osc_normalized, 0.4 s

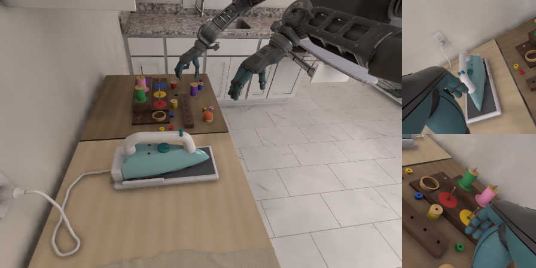R 428 -347 107, 0 -1 -100, 100 -9 0, 64, tips 15 7 125, 24 86 125, 7 86 125, -10 40 66. L 395 60 254, 0 -1 -100, -100 0 0, 96, tips 15 12 123, 21 -106 124, 4 -106 125, -13 -107 122. Base. Camera 778 494 567, -34 -65 -68, -91 42 6

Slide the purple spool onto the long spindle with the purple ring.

[-0.151, 0.029, -0.104, 0.008, -0.006, 0.013, -0.33, 0.000, 0.000, 0.000, 0.000, 0.000, 0.000, 0.000, 0.000, 0.000, 0.000, 0.000, 0.000, 0.000, 0.000, 0.000, 0.000, 0.000, 0.000, -1.00, 0.000, 0.000, 0.000, 0.000, 0.000, 0.000, 0.000, 0.000, 0.000, 0.000, 0.000, 0.000, 0.000, 0.000, 0.000]
